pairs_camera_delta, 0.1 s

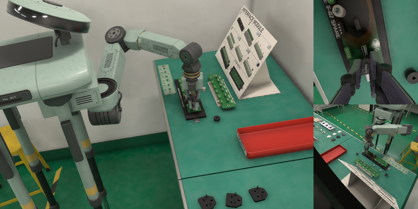R 157 0 1461, 11 80 59, 99 -1 -17, 11. Base. Camera 939, -11 -80 -59

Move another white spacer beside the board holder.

position x=+0 y=+0 z=+0 grip=-4 | base forward=+0 left=+0 turn_left=+0.0
